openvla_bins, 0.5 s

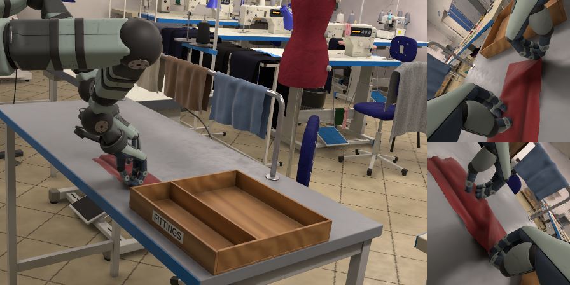R -207 96 1350, -7 95 32, 74 -16 65, 0, tips 13 38 102, 18 47 105, 3 45 104, -11 43 102. L -238 44 1471, -10 95 29, -99 -11 1, 11, tips 13 -28 105, 18 -51 105, 3 -51 105, -10 -52 102. Base. Camera 1354, 9 -95 -30

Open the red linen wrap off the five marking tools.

127 129 127 128 128 128 12 127 118 131 128 134 129 128 132 129 128 133 128 128 127 128 128 128 128 39 128 128 128 128 128 128 129 128 129 128 128 128 128 128 128
